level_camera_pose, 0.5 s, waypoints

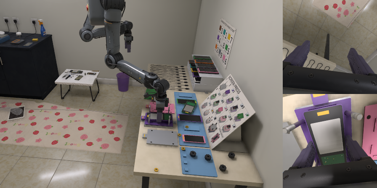R 136 783 1046, 0 100 0, 8 0 100, 74. L -101 634 1833, 0 100 0, -27 0 96, 94. Base. Camera 828, 2 52 86, 100 -3 0
R534696512500600500508500600074 L475658708500600500473500596094 B500500500

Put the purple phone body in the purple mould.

R534699511499600500508500600065
